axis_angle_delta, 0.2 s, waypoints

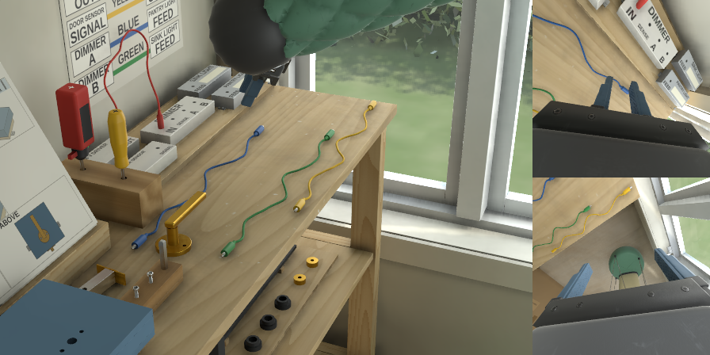R 638 -68 340, 0 0 -100, 0 -100 0, 110. L 843 195 118, 44 9 -89, 70 -65 28, 30. Camera -252 1356 795, 59 -65 -48, -75 -66 -2

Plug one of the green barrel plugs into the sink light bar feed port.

right position: -0.1 0.0 0.1
left position: -2.4 -3.1 -0.6; rotation: -0.70 0.37 0.61 15.8
